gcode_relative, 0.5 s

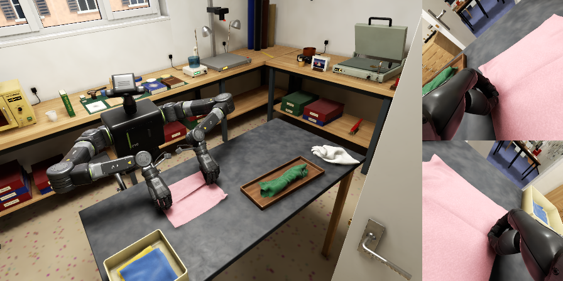R 533 -81 18, 0 4 -100, 100 -1 0, 0, tips 15 49 120, 18 56 125, 4 55 124, -12 51 122, -27 53 109. L 533 134 19, 0 -4 -100, -100 0 0, 0, tips 15 -44 122, 21 -55 125, 4 -53 123, -13 -51 122, -28 -52 109. Base. Camera 1300 -329 823, -70 46 -54, 59 81 -8

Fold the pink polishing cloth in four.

T1 G91 G1 X-1.6 Y0.2 Z35.1 A0.1 B0.6 C0.0 S0.0
T2 G91 G1 X-0.9 Y-0.1 Z34.3 A0.1 B0.6 C0.0 S0.0
T2 M100 (thumb) 0.1 -1.1 -0.3
